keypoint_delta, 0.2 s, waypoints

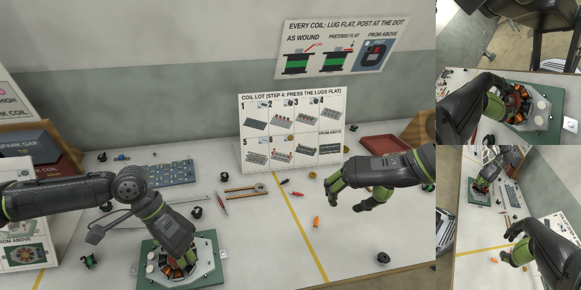R 276 370 232, 0 100 2, -89 -1 45, 29, tips 15 24 124, 23 68 125, 6 69 126, -10 41 66, -21 39 60. L -102 521 182, 0 100 3, -82 -2 58, 28, tips 16 -25 124, 24 -68 125, 6 -68 124, -10 -43 56, -22 -42 51. Base. Head 6 41. Camera 1382, 0 66 75, 100 0 0

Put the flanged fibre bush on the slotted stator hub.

R500500500t500500500i500500500m500499500r500500499l500500500 L500501500493499504505500495t499505500i500500500m501494502r500500500l501501501 B500500500 E501500
